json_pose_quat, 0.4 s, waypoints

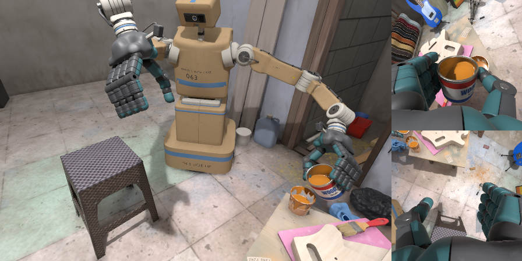R 852 -24 458, 31 38 -87, 91 -38 15, 121, tips 0 -75 181, 43 72 184, 14 72 184, -14 72 184, -43 72 184. L 741 547 170, 78 -29 -56, -60 -62 -51, 89, tips 0 60 180, 43 -54 184, 14 -54 184, -14 -54 184, -43 -54 184. Camera 1368 196 697, -84 -15 -53, -18 98 1
{"right": {"position": [0.852, -0.024, 0.458], "rotation": [0.073, -0.795, -0.550, -0.244], "gripper": 0.121, "thumb": [0.000, -0.075, 0.181], "index": [0.043, 0.072, 0.184], "middle": [0.014, 0.072, 0.184], "ring": [-0.014, 0.072, 0.184], "little": [-0.043, 0.072, 0.184]}, "left": {"position": [0.741, 0.547, 0.170], "rotation": [0.073, -0.770, 0.431, -0.465], "gripper": 0.089, "thumb": [0.000, 0.060, 0.180], "index": [0.043, -0.054, 0.184], "middle": [0.014, -0.054, 0.184], "ring": [-0.014, -0.054, 0.184], "little": [-0.043, -0.054, 0.184]}}

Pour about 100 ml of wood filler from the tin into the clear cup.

{"right": {"thumb": [0.000, -0.075, 0.180]}, "left": {"position": [0.741, 0.547, 0.171], "rotation": [0.074, -0.770, 0.431, -0.465], "gripper": 0.074, "thumb": [0.000, 0.048, 0.180], "index": [0.043, -0.048, 0.184], "middle": [0.014, -0.048, 0.184], "ring": [-0.014, -0.048, 0.184], "little": [-0.043, -0.048, 0.184]}}
